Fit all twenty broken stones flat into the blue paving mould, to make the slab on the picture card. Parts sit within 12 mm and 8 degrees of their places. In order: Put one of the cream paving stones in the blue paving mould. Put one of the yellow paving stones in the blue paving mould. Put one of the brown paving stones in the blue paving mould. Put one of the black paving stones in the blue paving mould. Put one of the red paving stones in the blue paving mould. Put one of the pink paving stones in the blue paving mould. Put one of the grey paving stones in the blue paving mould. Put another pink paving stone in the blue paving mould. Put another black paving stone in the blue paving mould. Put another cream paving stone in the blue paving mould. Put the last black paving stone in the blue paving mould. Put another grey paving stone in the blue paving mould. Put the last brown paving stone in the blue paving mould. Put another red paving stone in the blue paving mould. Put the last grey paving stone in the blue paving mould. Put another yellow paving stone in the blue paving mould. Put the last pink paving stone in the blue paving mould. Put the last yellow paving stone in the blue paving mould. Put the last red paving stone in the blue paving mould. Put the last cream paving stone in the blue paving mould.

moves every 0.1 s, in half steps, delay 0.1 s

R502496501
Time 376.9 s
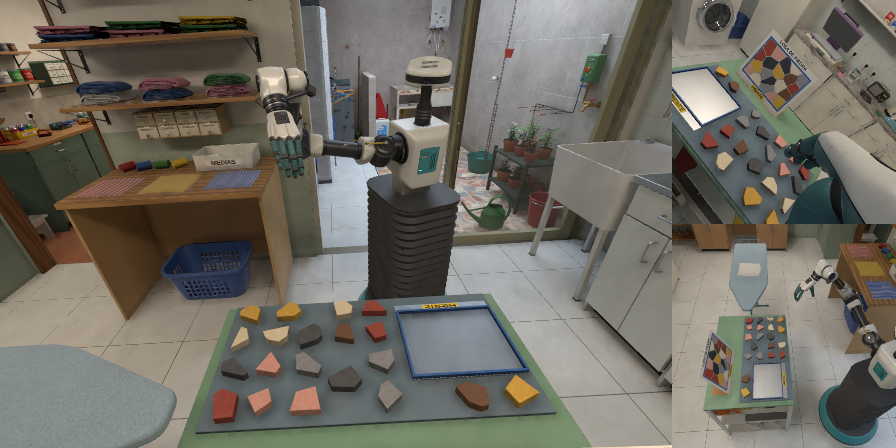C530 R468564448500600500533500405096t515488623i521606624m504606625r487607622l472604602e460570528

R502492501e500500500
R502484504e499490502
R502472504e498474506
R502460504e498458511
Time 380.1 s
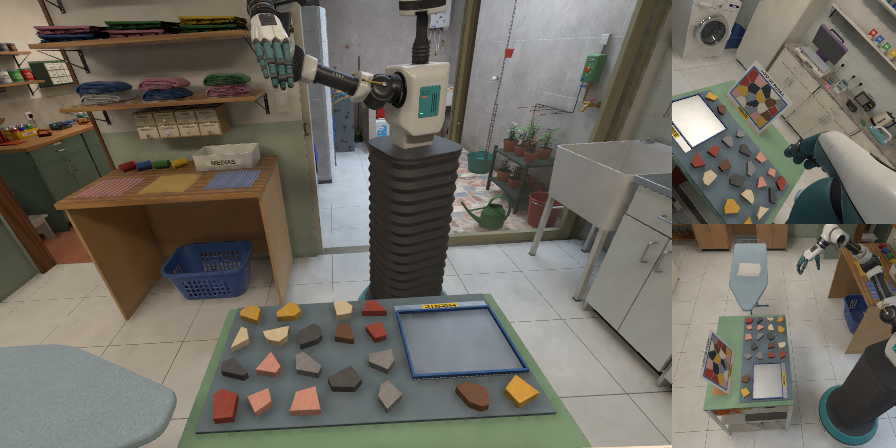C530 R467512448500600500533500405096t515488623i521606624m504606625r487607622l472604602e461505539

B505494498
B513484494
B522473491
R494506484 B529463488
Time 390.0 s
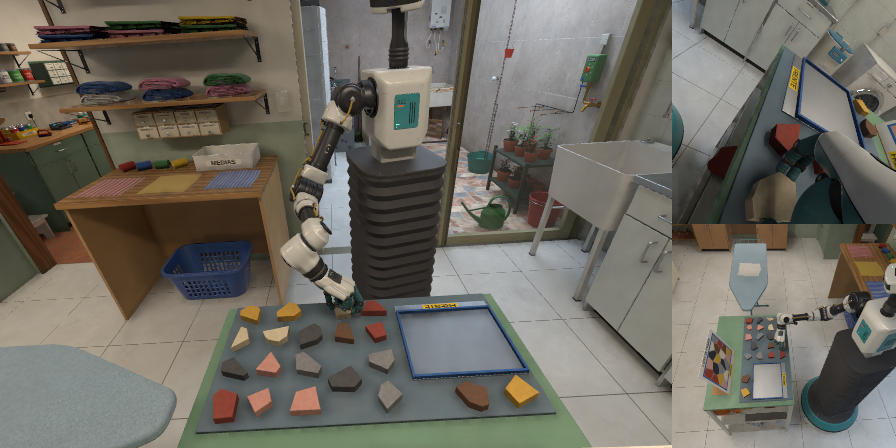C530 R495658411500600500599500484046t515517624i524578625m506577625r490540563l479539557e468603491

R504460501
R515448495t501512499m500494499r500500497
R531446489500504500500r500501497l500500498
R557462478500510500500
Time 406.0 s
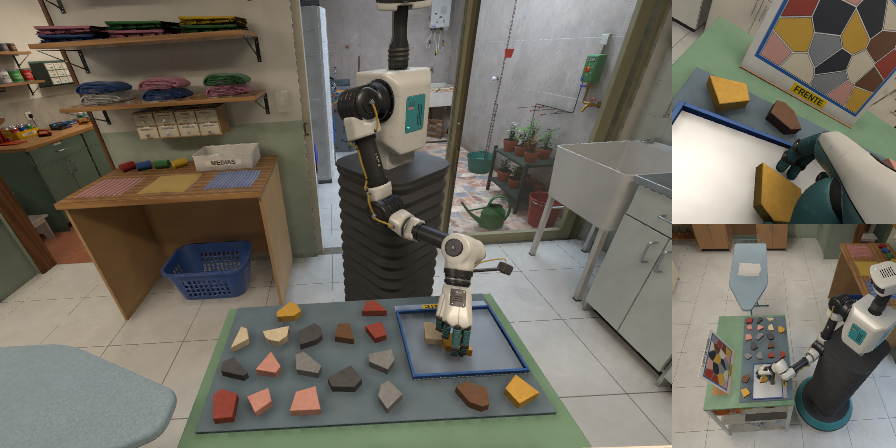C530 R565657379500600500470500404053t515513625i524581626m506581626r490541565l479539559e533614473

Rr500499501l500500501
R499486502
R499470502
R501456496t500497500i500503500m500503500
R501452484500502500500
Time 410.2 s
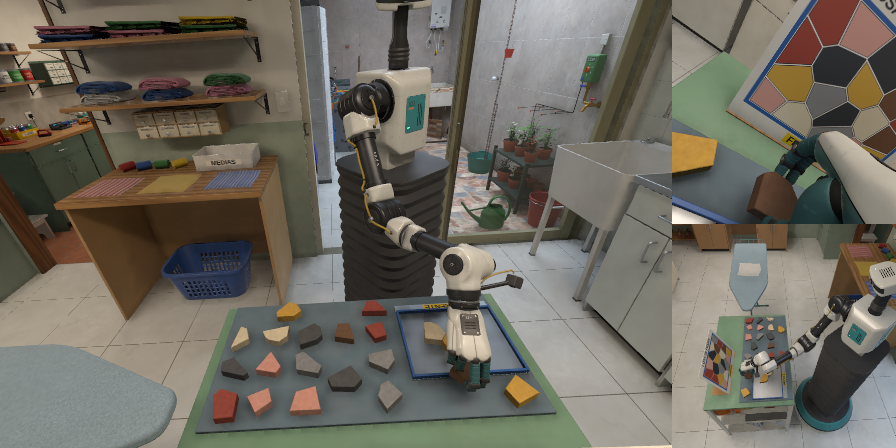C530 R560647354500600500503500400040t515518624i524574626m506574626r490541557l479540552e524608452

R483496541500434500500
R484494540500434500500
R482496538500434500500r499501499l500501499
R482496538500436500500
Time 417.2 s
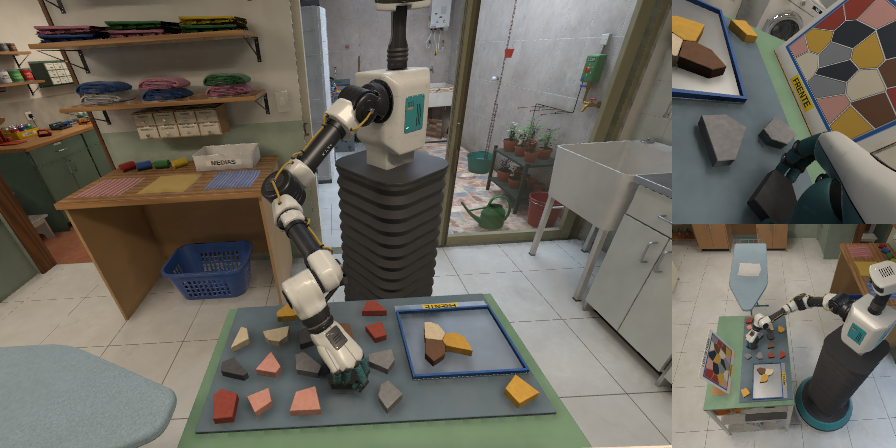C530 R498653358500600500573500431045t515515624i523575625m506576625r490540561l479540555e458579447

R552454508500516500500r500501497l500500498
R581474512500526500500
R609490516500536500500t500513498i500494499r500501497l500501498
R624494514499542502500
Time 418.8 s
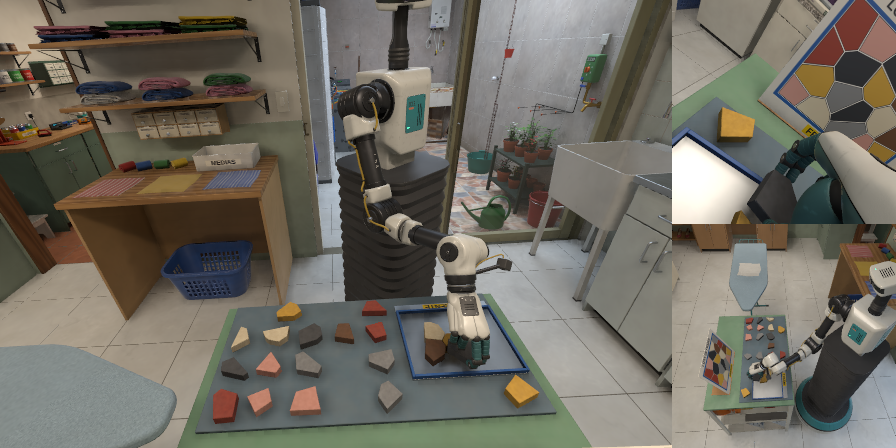C530 R566649366499600499502499400045t514515624i524575625m507576625r490543556l478541551e529612461

hold
hold
R502500504500502500500
R502506504
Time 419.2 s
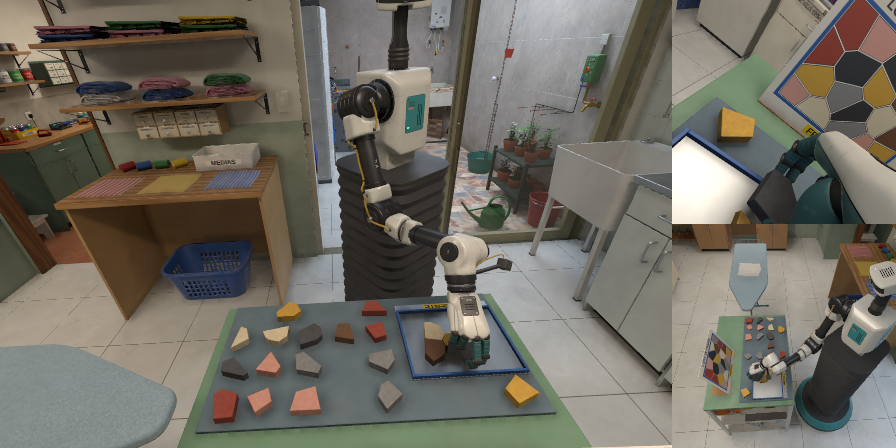C530 R566649366499600500501500400045t515516624i524575625m507576625r490543556l478541551e529612462

R502512504
R499512504
R498512506
R498508506503500499500
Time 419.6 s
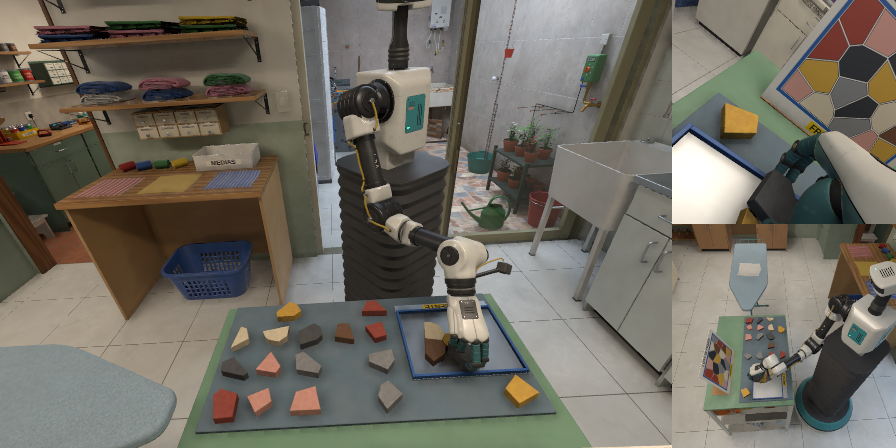C530 R566652366499600500501500400045t515516624i524575625m507576625r490543556l478541551e529612462

R499508502513500499500
R500506493523500501500
R501504491526500500500
R502502494522500500500t501510499i499495499m499495498
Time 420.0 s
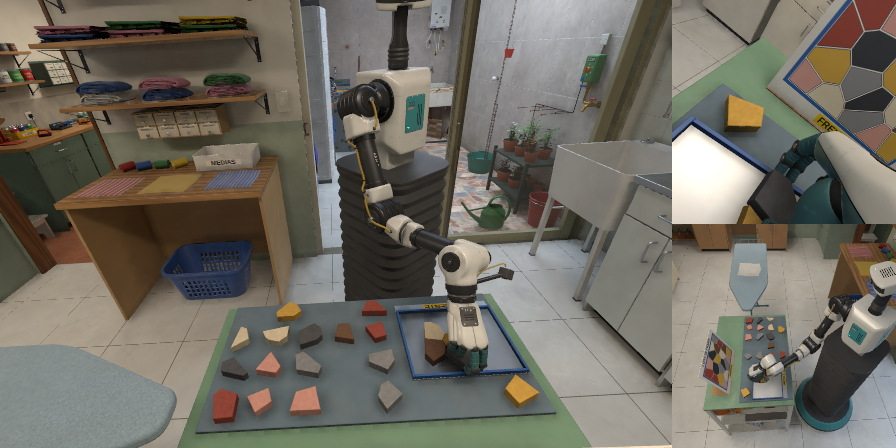C530 R566655366500599513501513401045t515516624i524576625m507576625r490543556l478541551e530609456

R499500497512500500500t500503500i500498500m500498500
R502498501t500499500i500501500m500501500
R501498503500500500500t500497500i500504500m500504500
Rt500496500i500506500m500506500
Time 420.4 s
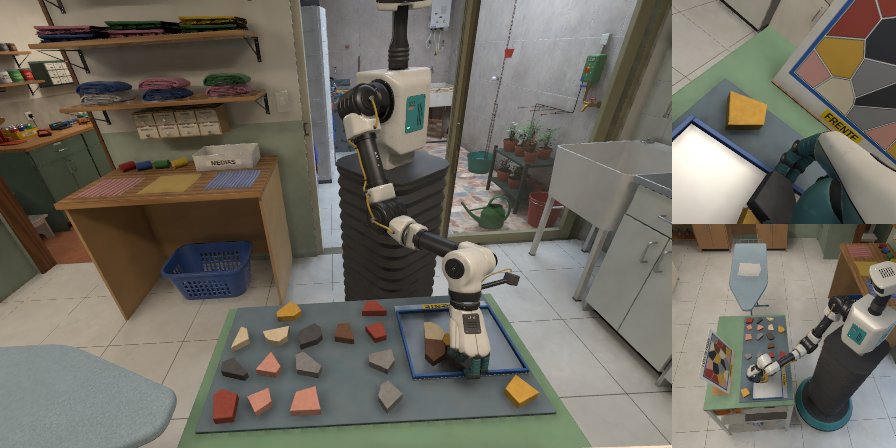C530 R566655365499598518501518402048t515514624i524577625m506576625r490543556l478541551e531608453

R501498503i500506500m500509500r500500503l500500503
Ri500504500m500509500r500499504l500499503
Rm500503500r500498507l501498506
Rr500499504
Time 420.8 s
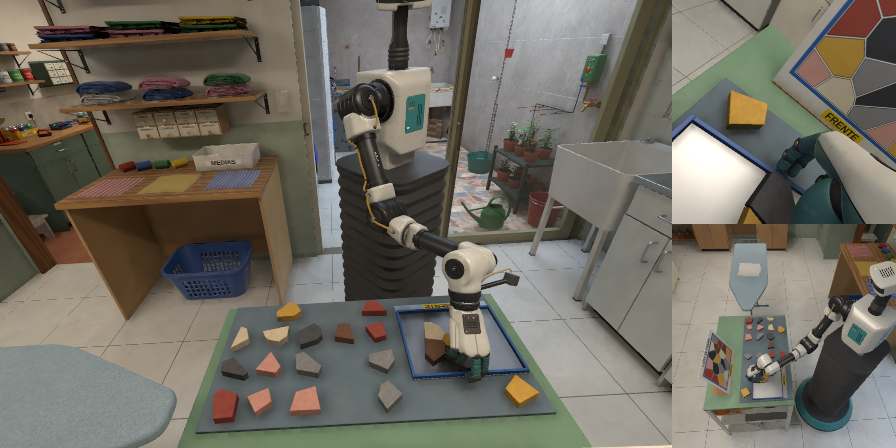C530 R566656365499598518501518402059t515510624i524583625m506586625r490541560l478540555e531608453

Rm500498500r500501503l500500503
R501486503497500501500r500500502l500500502
R499468504491500499500r500500502
R492458509487498498500i500501500
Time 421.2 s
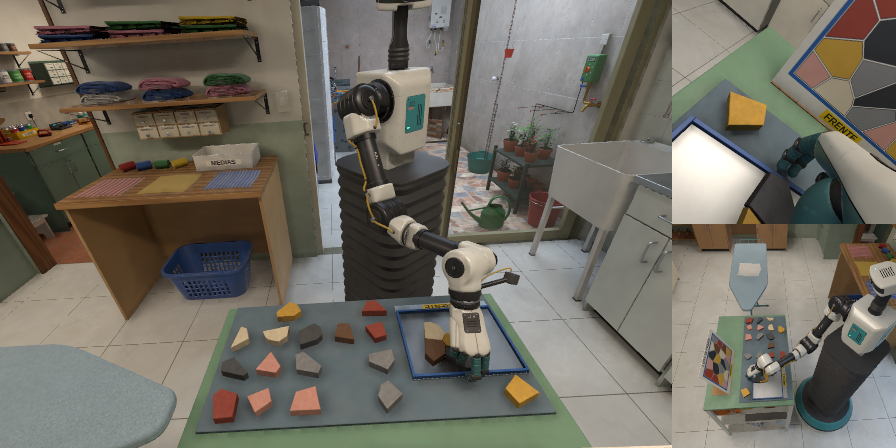C530 R566653365500599516501516401058t515510624i524583625m506584625r490541564l478539558e531608454

R479458517486496500500r500500501l501500501
R456468527487492501500r500499501
R430484538488488500500
R405496550489484498500r500499501
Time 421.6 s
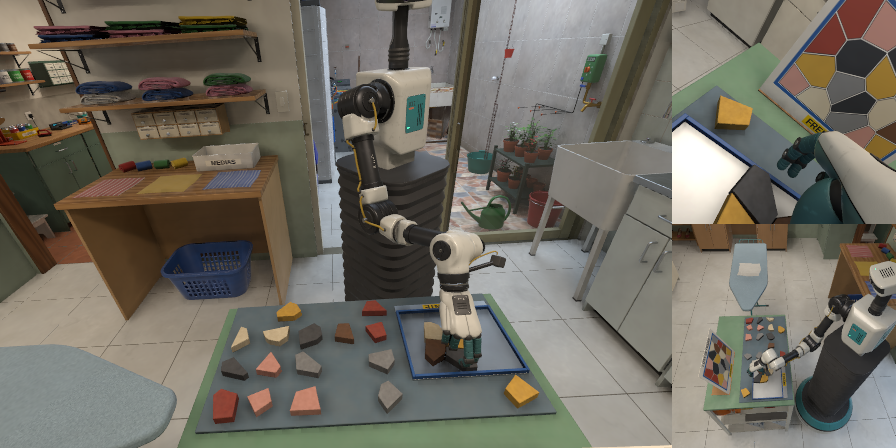C530 R557647370499600506506506400058t515510624i524584625m506584625r490540565l479539559e520613461

R390498559489482498500
R386498562491480499500
R383498562496480499500
R394502557498482499500
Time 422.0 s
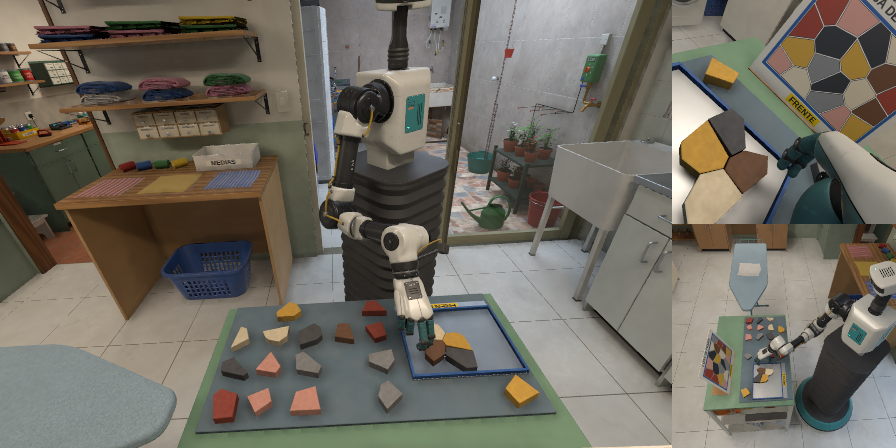C530 R534647382500600500520500402058t515510624i524584625m506584625r490540566l479539559e484611472

R407508551500482500500
R432512539501486498500
R458512525503492499500
R481508511
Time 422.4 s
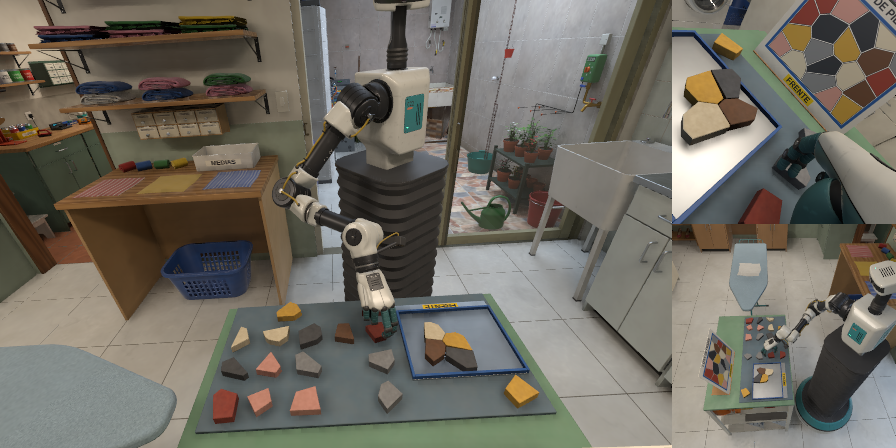C530 R518650390501600500529500404058t515510624i524584625m506584625r490540566l479539559e457593473

R495504504
hold
hold
R501498498500498500500
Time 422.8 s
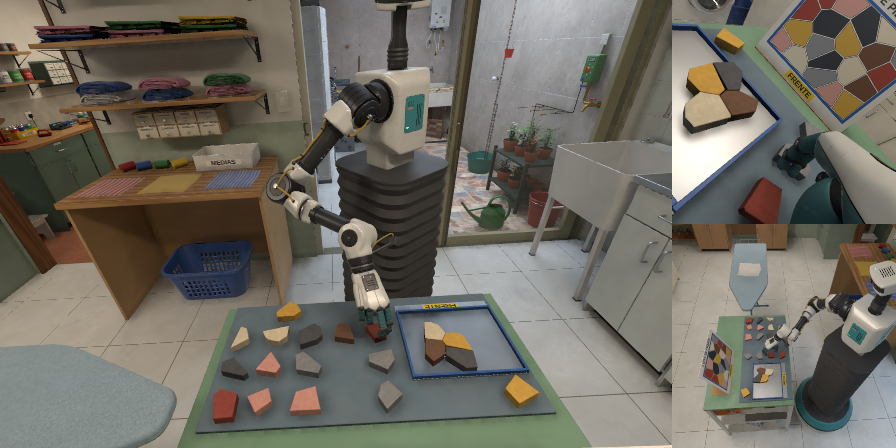C530 R517650391500600500529500404058t515510624i524584625m506584625r490540566l479539559e455591473

hold
R502498501
R503500502
R503510502
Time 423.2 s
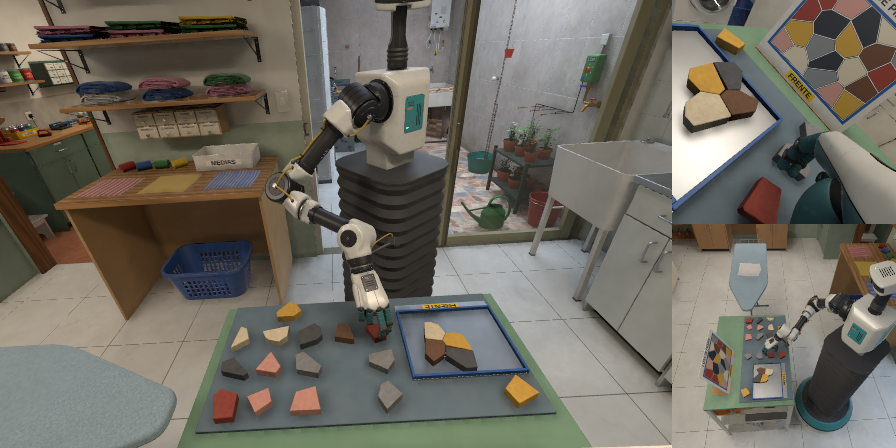C530 R517651391501600500530500405058t515510624i524584625m506584625r490540566l479539559e455591473

R504520501499502502500
R503526499
R503522499
R502516501
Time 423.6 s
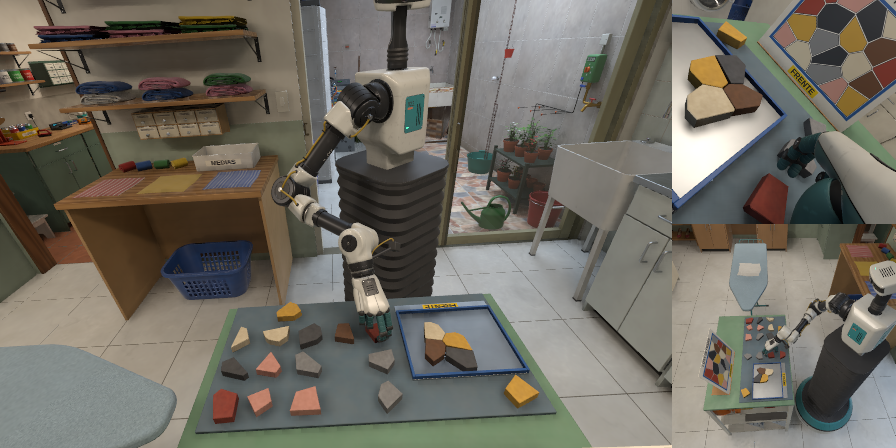C530 R517656391500600500530500404058t515510624i524584625m506584625r490540566l479539559e459596476

R502512501t500506500i500494500m500494500
R503508499t500513500i500488500m500488500
R503504499i500488500m500488500
Rt500507500i500493500m500493500
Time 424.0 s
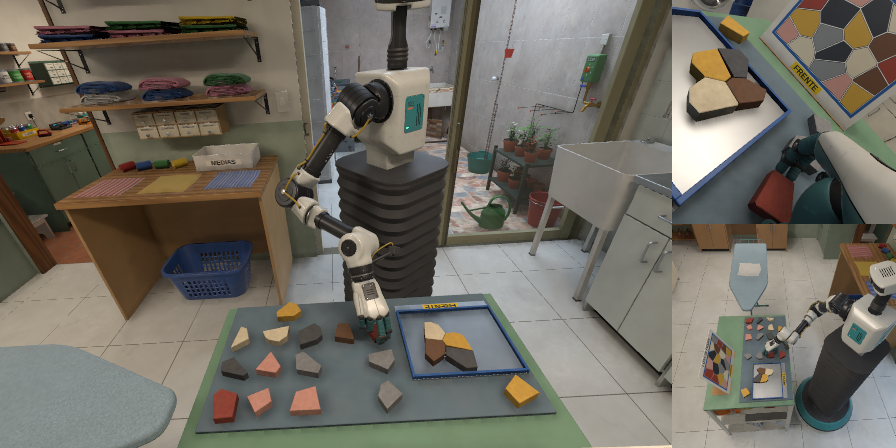C530 R517658391500600500530500404042t515518624i524575625m506575625r490540566l479539559e461598477

Rt500501500i499501500m500501500r500500499
Rt501507499i499499500m500499499r500500497l500500498
Rt501511498i499497499m500497498
Rt501510498r500500497l501500497
Rt500512498i499491499m500492499r500500497
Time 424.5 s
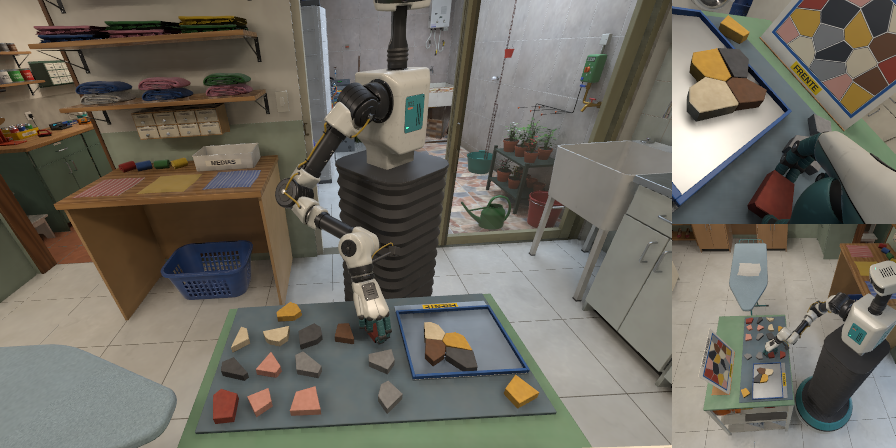C530 R517658391500600500530500404041t516520624i524576625m506576625r490540563l479539557e461598477

Rm500492499l501501498
R504500498r500500497l500500498
R504500498i500493499l500500498
Rt501513498r500501497l500500498
hold
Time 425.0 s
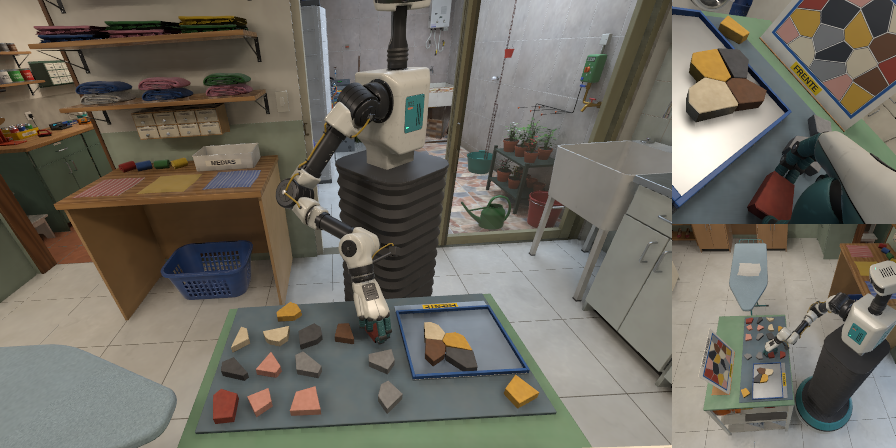C530 R517658390500600500530500404040t515519624i524574626m507574625r490540559l479540553e461598477

Rr500501498l500501498
hold
R503490499
R503472499r500501499l500501499
R510454495500504500500
R522446488500510500500
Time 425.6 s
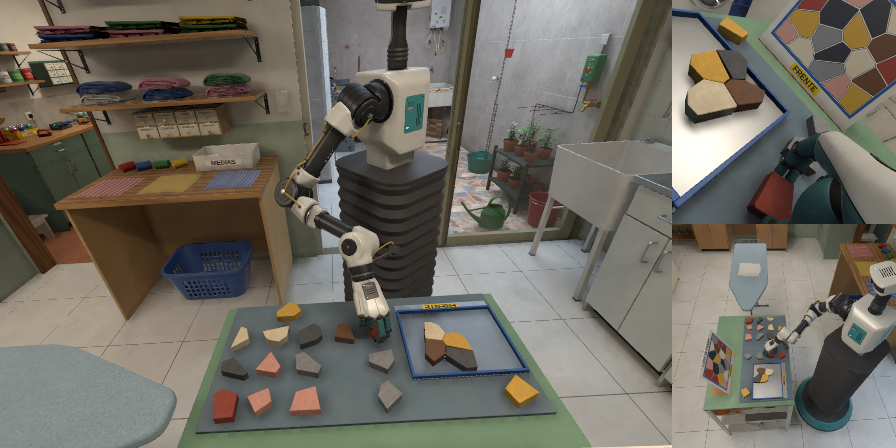C530 R517655390500600500529500404040t515519624i524574626m507574625r490541557l478541552e459595475

R541454477500522500500r500501499
R562474464500534500500
R576490456500542500500
R580498454500544500500
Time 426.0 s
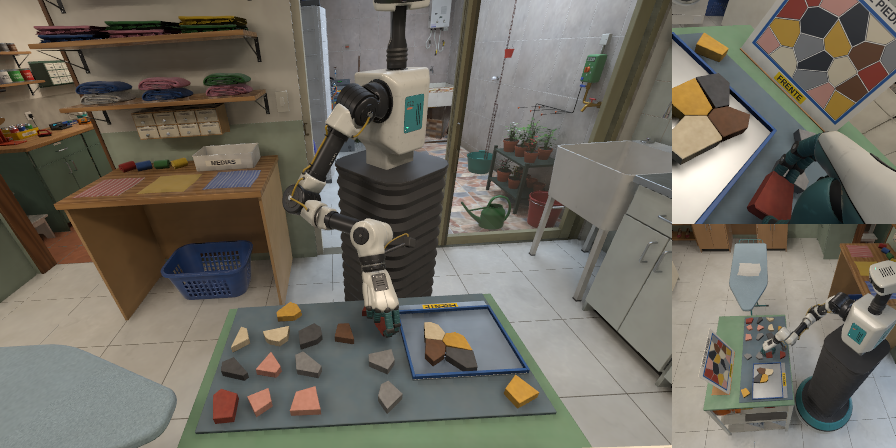C530 R526648385501600500511500401040t515519624i524574626m507574625r490542556l478542551e480609474

R571500460501538503500
R549504472501526503500
R526506486499516502500
R509504497
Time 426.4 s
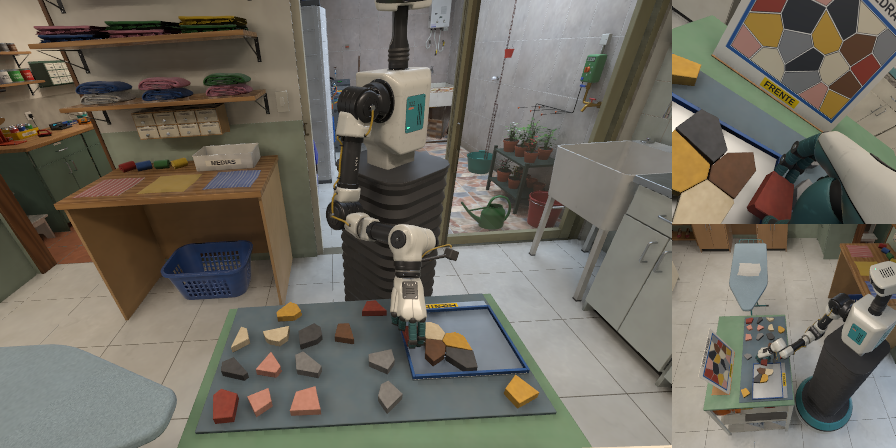C530 R539649377500600500487500401040t515519624i524574626m507574625r490542556l478542551e504615471

hold
hold
hold
hold
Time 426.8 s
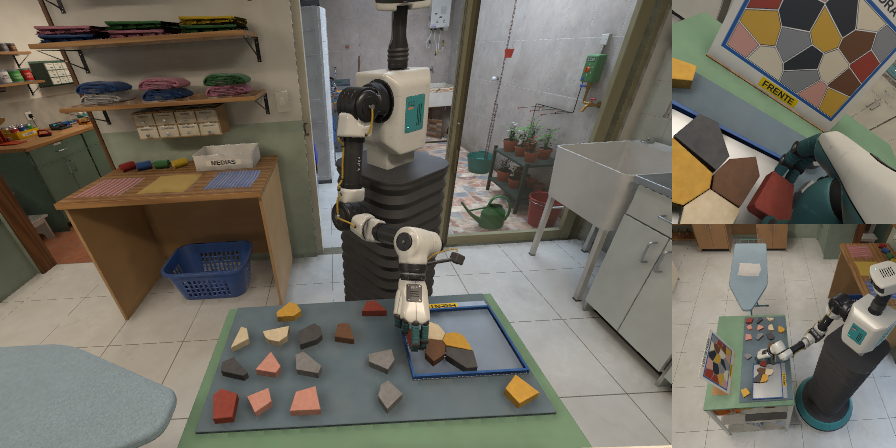C530 R539649377500600500485500401040t515519624i524574626m507574625r490542556l478542551e505615471

hold
R501496503
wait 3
R502502501
R502508501
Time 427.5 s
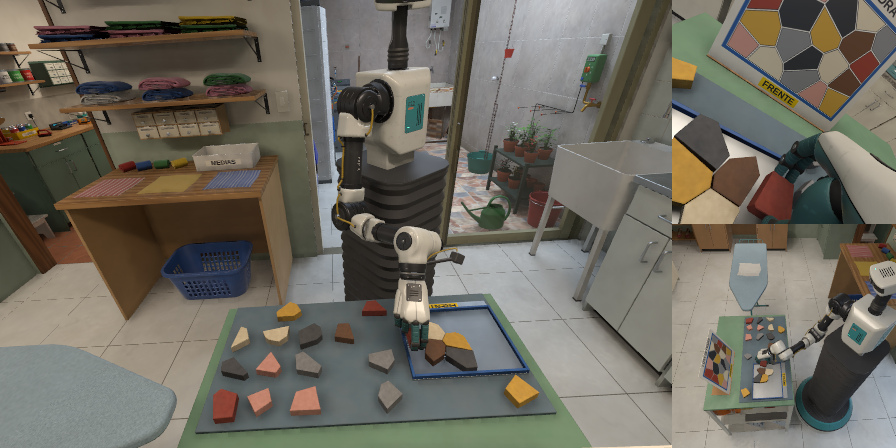C530 R539649377500600500486500401040t515519624i524574626m507574625r490542556l478542551e504615471

R503514502
R503514502
R505512503
R506510502
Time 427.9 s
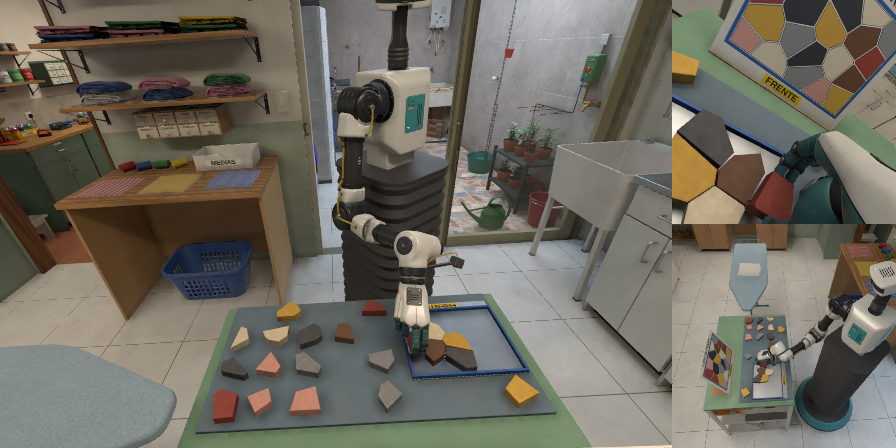C530 R540653377500600500486500401040t515519624i524574626m507574625r490542556l478542551e505616472

R504510501
R500510500
R500508500
R500508500t501510498i499496499m499495498
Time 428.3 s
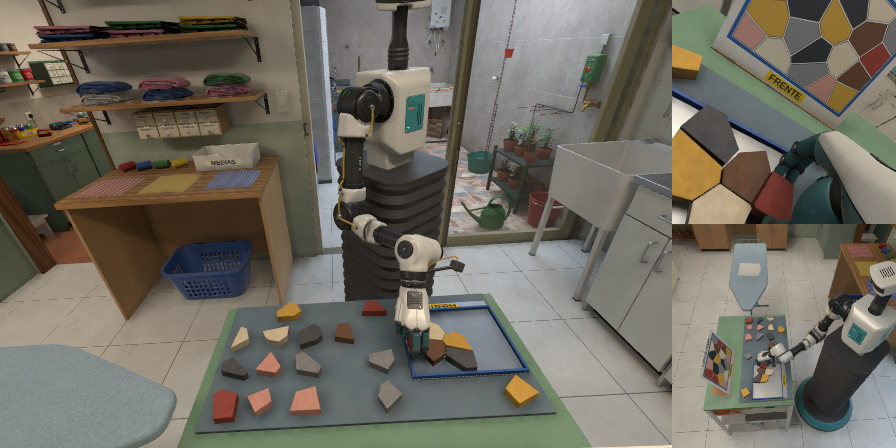C530 R540655377500600500486500401040t515519624i524574626m507574625r490542556l478542551e506616472

R502506501t500503500i500498500m500498500
Rt500499500i500501500m500501500
R501500503t500497500i500503500m500503500
Rt500495500i500505500m500505500
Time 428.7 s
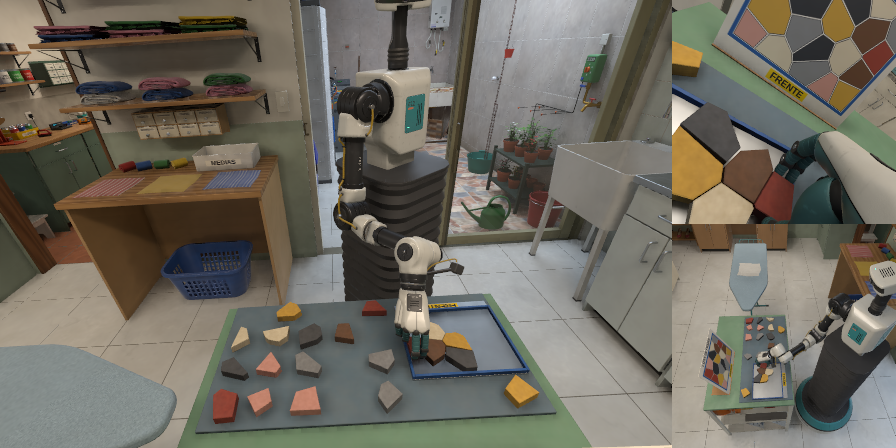C530 R540657377500600500486500401044t515517625i524576626m507576626r490542556l478542551e506616472

Rt500495500i500506500m500506500r500500503l501498502
R502496501t500497500i500504500m500504500r500499504l501497503
Rr500498507l500498505
Rt500501500l500499504
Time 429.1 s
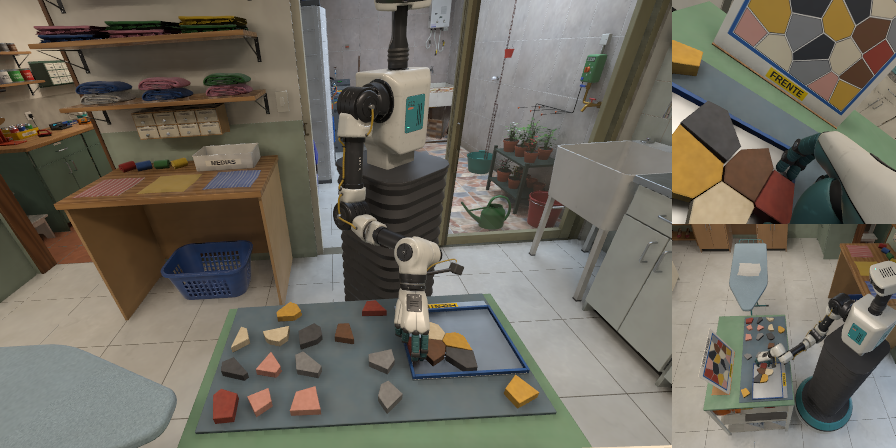C530 R540657377500600500486500401053t515512624i524581626m506581625r490541560l479539554e506616473

R502494501r500500504
R502478501r500500502l501500502
R498462499t500496500i500503500m500503500r500500502
R486454493501500498500l500500502
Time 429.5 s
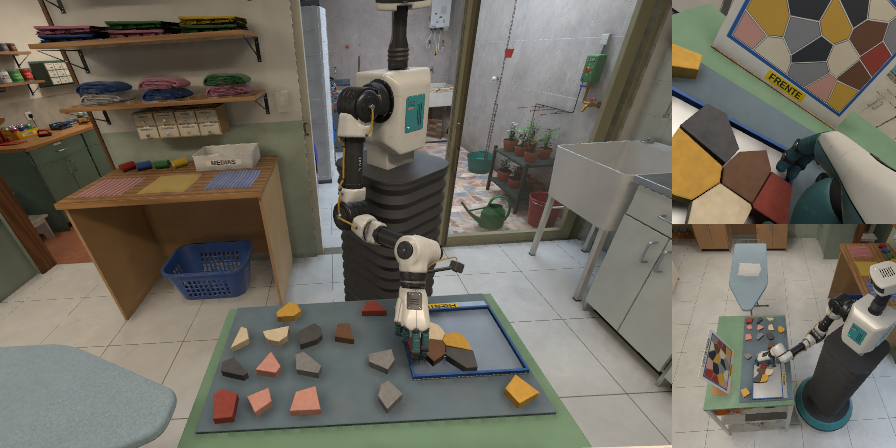C530 R540653377500600500485500401054t515513625i524581626m506582625r490540565l479539558e505616472

R468456486501498498500i500503500m500503500r500500502
R439472472500494500500
R412488459500492500500
R391496451500492500500
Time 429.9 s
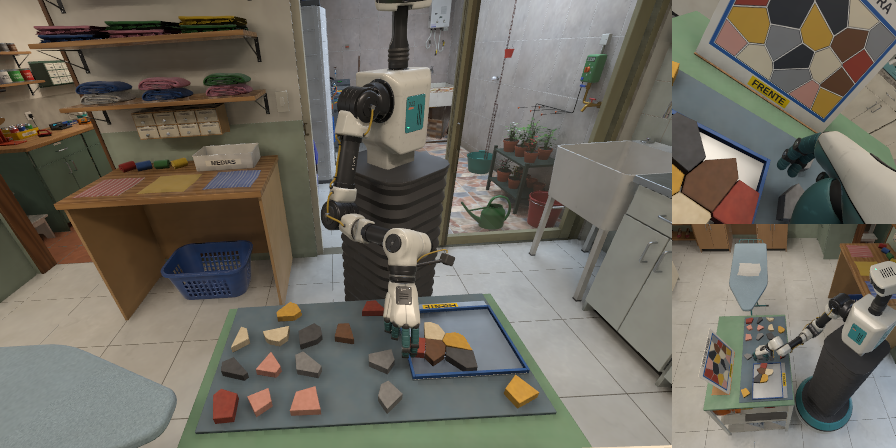C530 R528648371500600500489500401060t515509624i524584626m506584625r490540566l478539559e490610465

R380498446500490500500
R377496444500490500500
R378496442500490500500
R378496442500490500500
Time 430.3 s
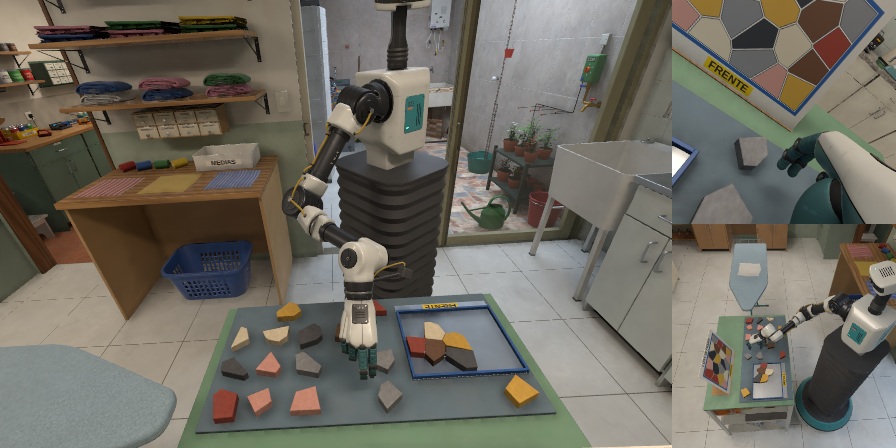C530 R502648359500600501496501400060t515509624i524584626m506584625r490540566l478539559e465593455

R380498443498490499500
R391504448498492499500
R409510457499492502500
R439510472
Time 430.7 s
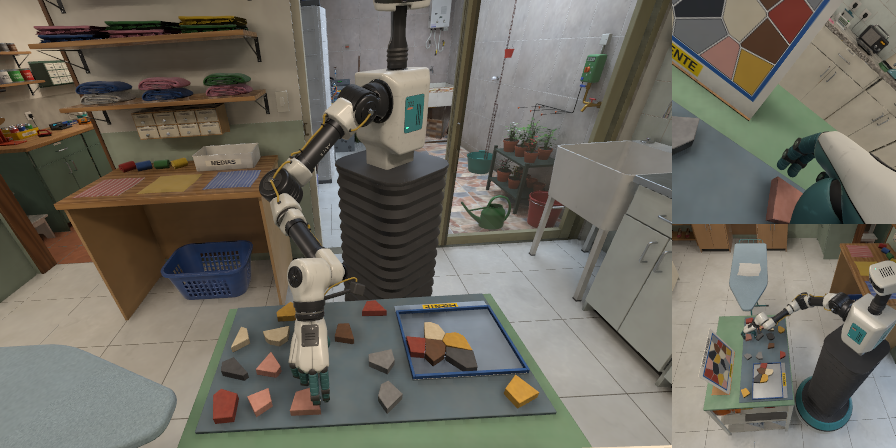C530 R479649348501600501503501400060t515509624i524584626m506584625r490540566l478539559e458581449

R465508484499498502500
R487504494
hold
hold
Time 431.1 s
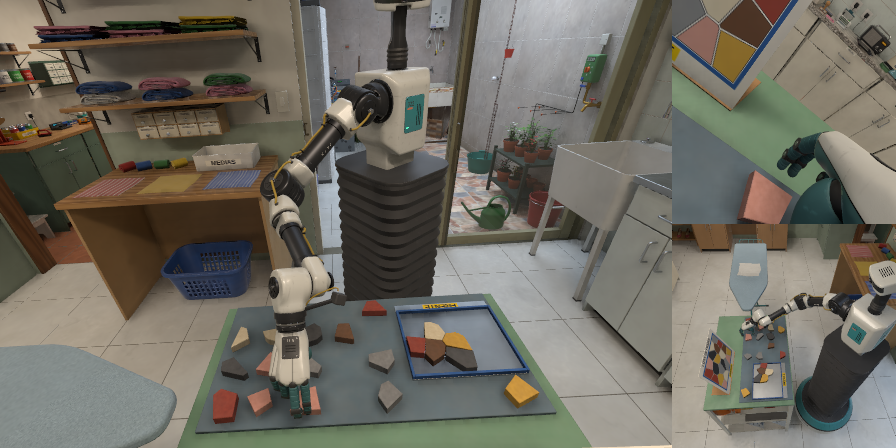C530 R474651346500600500504500400060t515509624i524584626m506584625r490540566l478539559e459581447

hold
R502508504
R502518504
R502522504
R502520504
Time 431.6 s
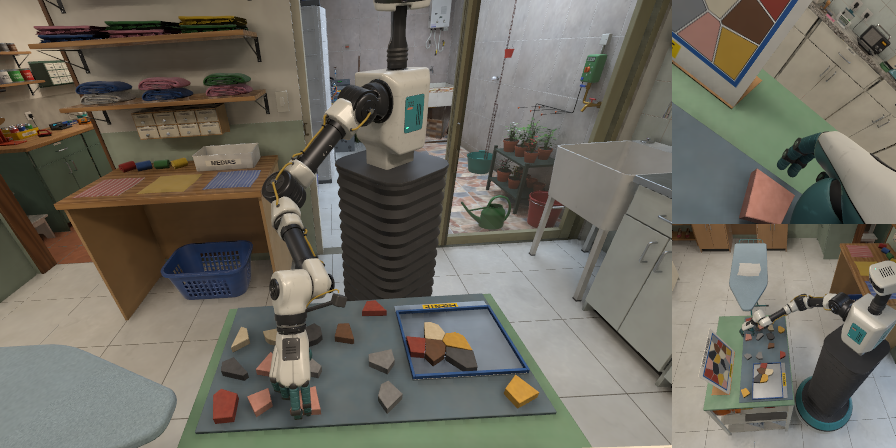C530 R475654346500600500504500400060t515509624i524584626m506584625r490540566l478539559e461584448

R503514502
R503512502t500506500i500495500m500494500
R502506501t500512500i500489500m500488500
Rt500512500i500488500m500488500
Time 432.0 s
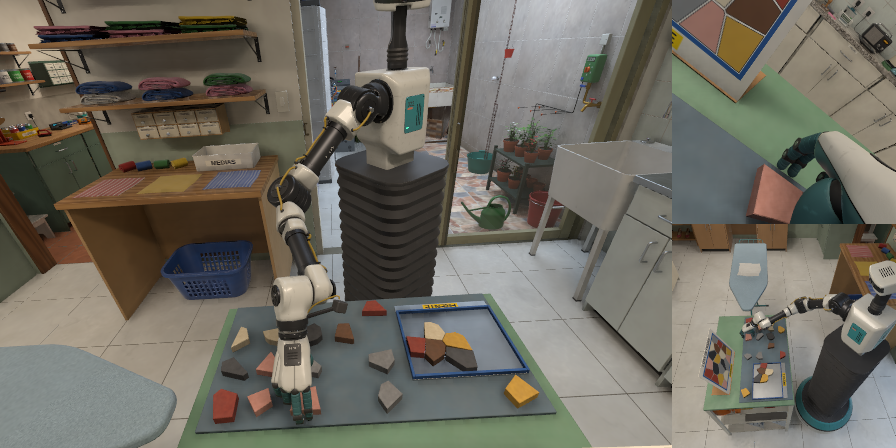C530 R475658346500600500504500400055t515512625i524582626m506581626r490540566l478539559e463586448

R501498503t500510500i500489500m500493500
Rt500502499i499500499m500499499r500500499
Rt501507498i499498499m500497498r500500497l501501498
Rt501512498i499496499m500495498
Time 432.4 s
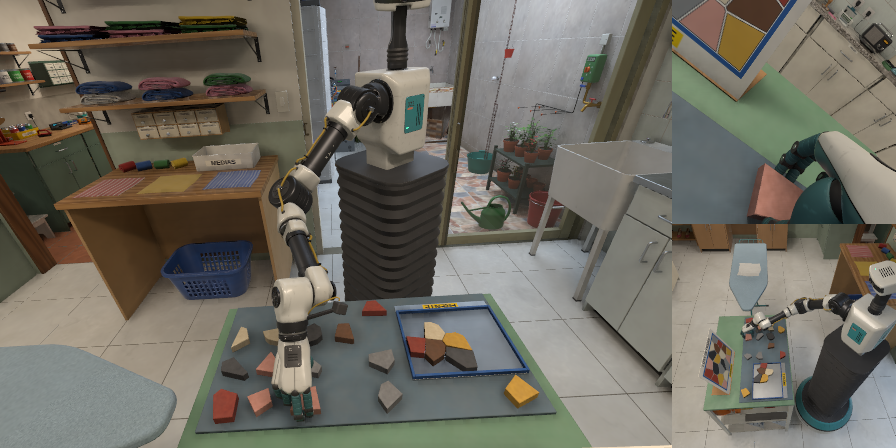C530 R475658346500600500504500400043t515518624i524576625m507575625r490540565l479539559e463586448

Rt501511498r500500497l501501497
R502486501t501513498i500493499m499493499r500500497
R502468501i499492499l500500498
R511452502m500492498r499500497l500500498
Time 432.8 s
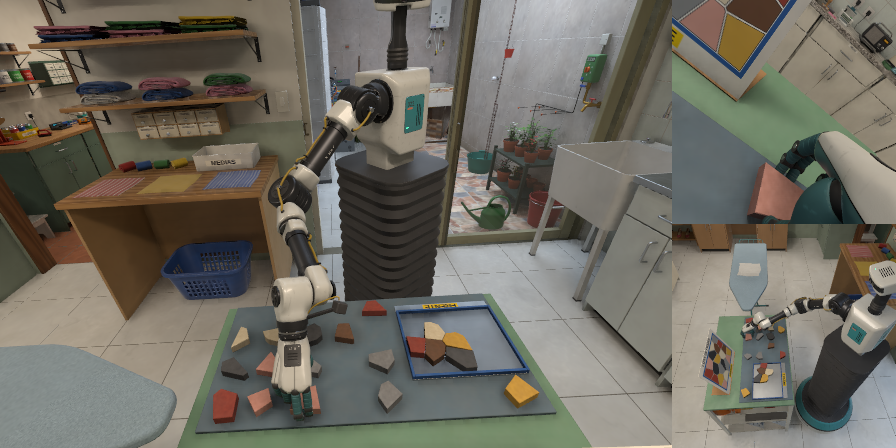C530 R475656346500600500504500400041t515519624i524575625m506575625r491540562l479540556e462585448

R524444506m500493498l500500498
R550452511r500500497l500501498
R577472517
R603490522i500493499r500501497l500501498
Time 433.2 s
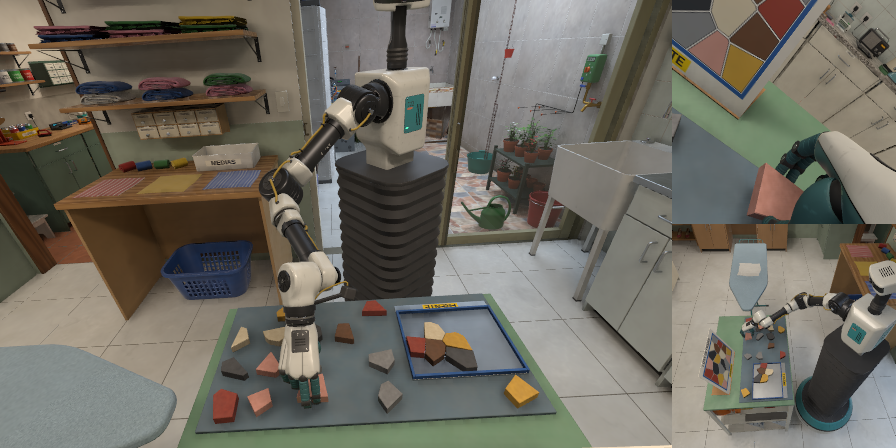C530 R484648348500600500504500400041t515518624i523575626m506574625r490540559l479541553e459582448

R620496525
R627496525500498500500
R627496525
R630496525t500513498r500501499l500501499
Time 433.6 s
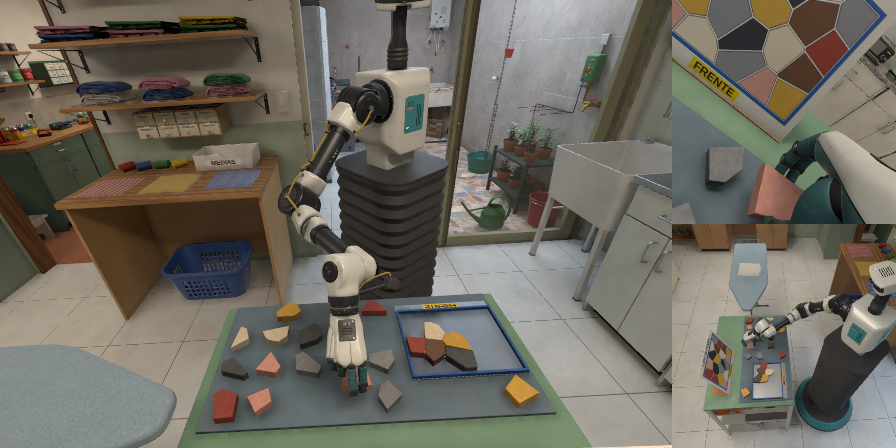C530 R509648353500600500504500400041t515518624i524575626m506574625r490541557l478541552e474597451

R627496525
R628496526
R627496525
R627496525498498499500
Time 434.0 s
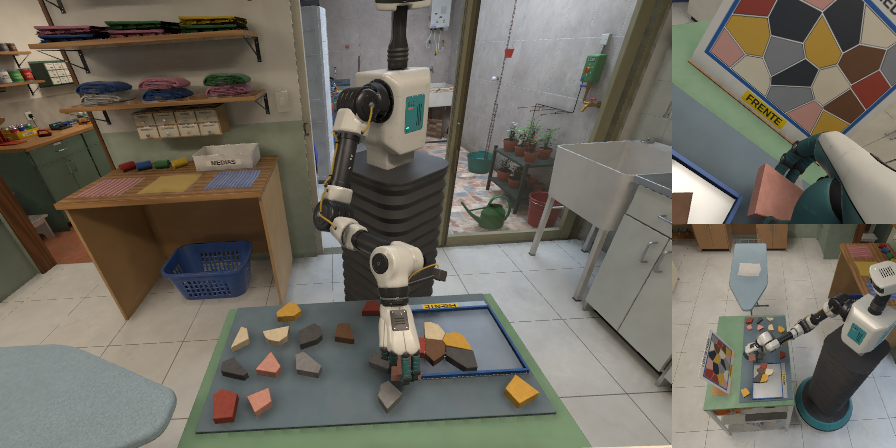C530 R535647358500600500504500400041t515518624i524575626m506574625r490542556l478542551e498609455

R627498525
R626498527
R628496526
R620496525
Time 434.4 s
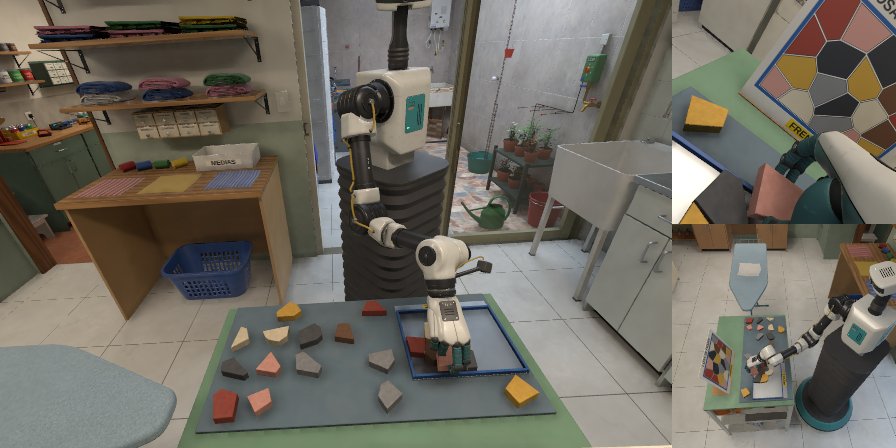C530 R561648363500600500505500400041t515518624i524575626m506574625r490542556l478542551e524612459

R603496522
R576500519
R549504513
R523504508
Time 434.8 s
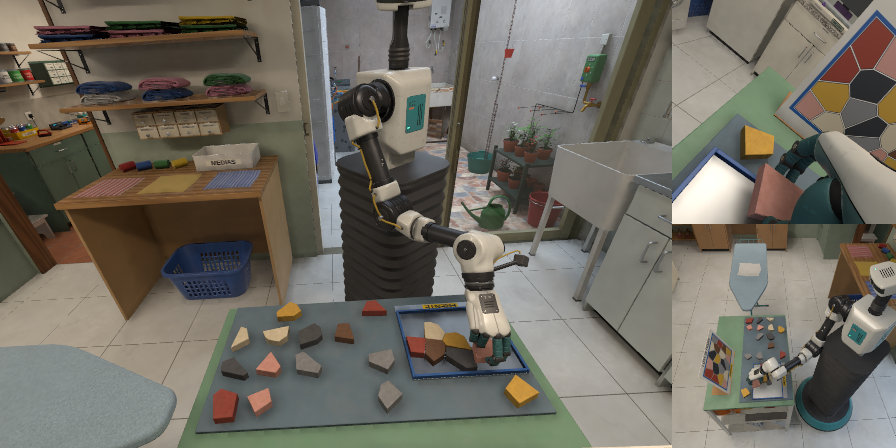C530 R578648366500600500505500400041t515518624i524575626m506574625r490542556l478542551e538609461

R509500504
hold
hold
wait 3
R498496503
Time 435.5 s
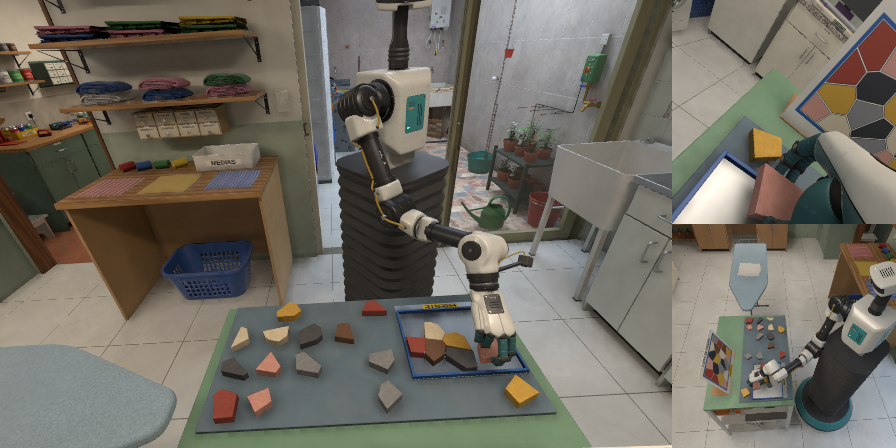C530 R579649367501600500505500400041t515518624i524575626m506574625r490542556l478542551e539609461

R496496502
hold
hold
hold
R502502504
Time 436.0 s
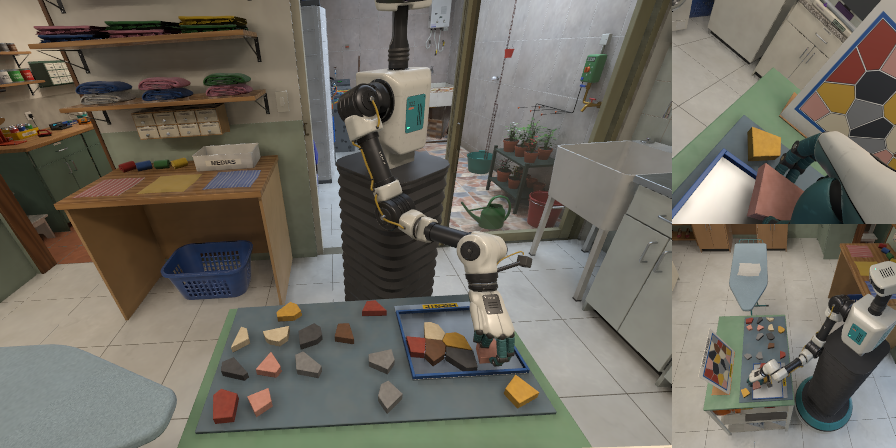C530 R578649367500600500505500400041t515518624i524575626m506574625r490542556l478542551e539609461

R502508504499498502500
R502512504
R501510503
R498510503
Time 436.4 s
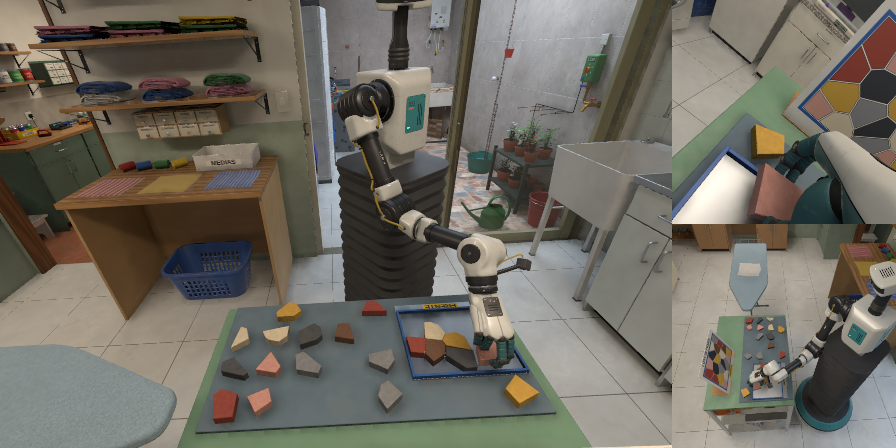C530 R579652367500600499506499400041t515518624i524575626m506574625r490542556l478542551e539609462

R496510502
R499510502
R501510503
R501508503
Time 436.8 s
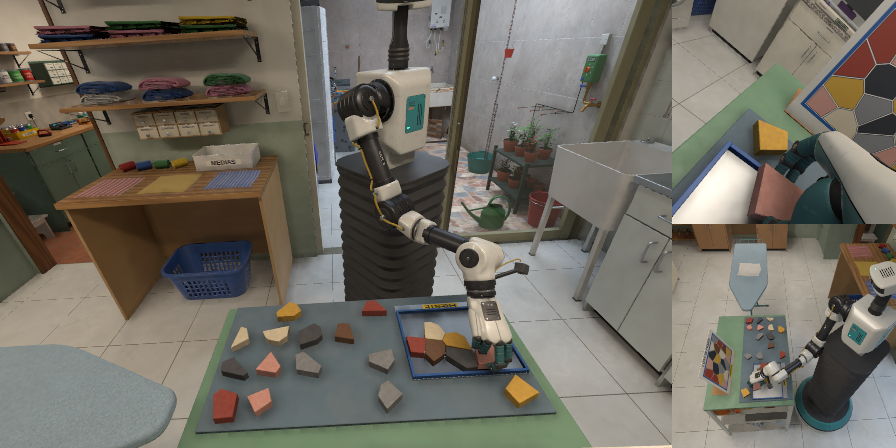C530 R578655367500600499506499400041t515518624i524575626m506574625r490542556l478542551e538609462

R501508503t501510499i499495499m500495499r500501500
R500504500t500503500i500498500m500498500
R499502502t500499500i500501500m500501500r500499500
R501498503t500497500i500504500m500503500r500499500
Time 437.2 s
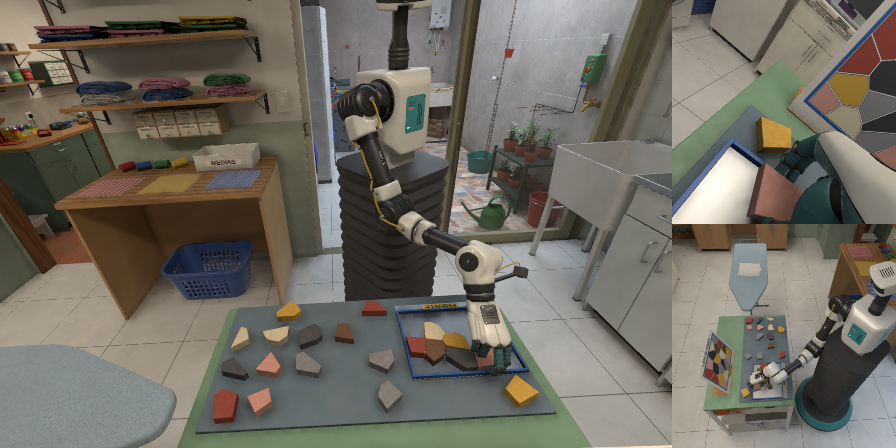C530 R578657366500600499506499400043t515517625i524575626m506575626r490542556l478542551e538609462

Rt500496500i500506500m500506500
Rt500495500i500506500m500507500r500500503l500498503
Rt500497500i500503500m500507500r500499504l500499503
Rm500503500r500499507l501498506
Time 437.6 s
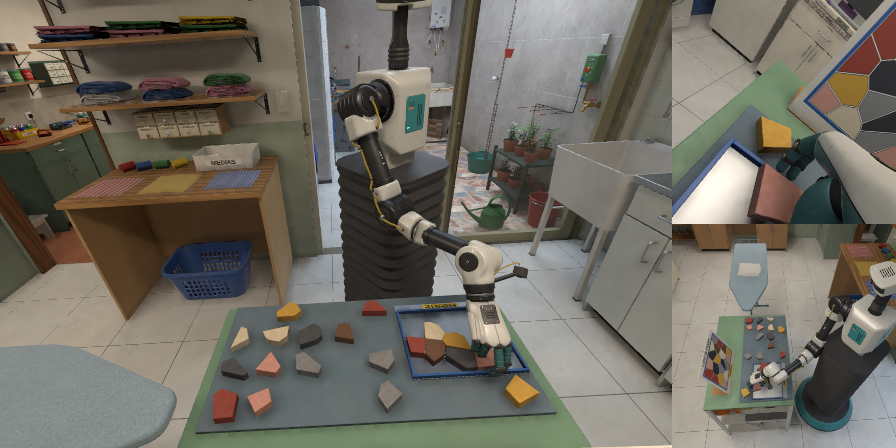C530 R578657367500600499506499400055t514512624i524581626m506582625r490541559l478541553e538609462

R501486503m500499500l501499503
R501468503r500500503
R493454500501498498500t500498500i500502500m500501500r500500502l500500502
R479452496501494498500r500500502
